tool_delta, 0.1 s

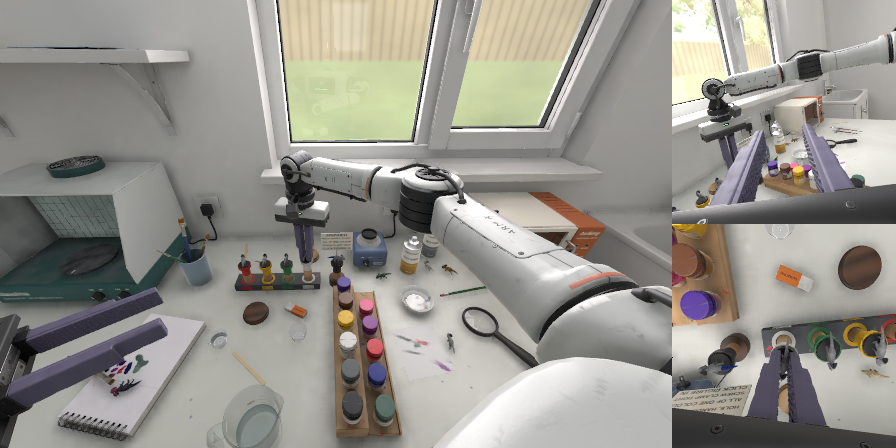R -84 464 532, 0 100 0, -97 0 23, 10. L -228 263 191, 82 0 57, 57 0 -82, 45. Base. Head -35 34. Camera 579, 0 56 83, 100 0 0

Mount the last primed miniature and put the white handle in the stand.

R501499513500500500490 L500500500500500500500 B500500500
